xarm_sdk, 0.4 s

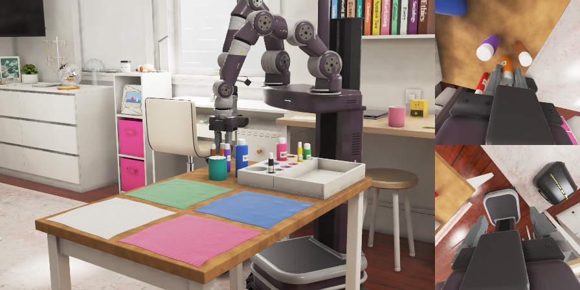R 332 -111 160, 0 0 -100, 0 -100 0, 94. L 470 148 69, 1 0 -100, 64 -77 0, 29. Base. Camera 1255 1928 465, -39 -90 -19, -92 40 -2
right.set_servo_cartesian([332.3, -110.6, 159.9, 180.0, 0.1, 0.0])
right.set_gripper_position(850)
left.set_servo_cartesian([469.8, 148.0, 68.9, 179.7, -0.2, 39.9])
left.set_gripper_position(258)
base.move(0.0, 0.0, 0.0)

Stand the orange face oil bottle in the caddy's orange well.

right.set_servo_cartesian([332.3, -110.5, 159.9, 180.0, 0.1, 0.0])
left.set_servo_cartesian([469.4, 148.8, 77.0, 179.7, -0.2, 39.9])
left.set_gripper_position(231)
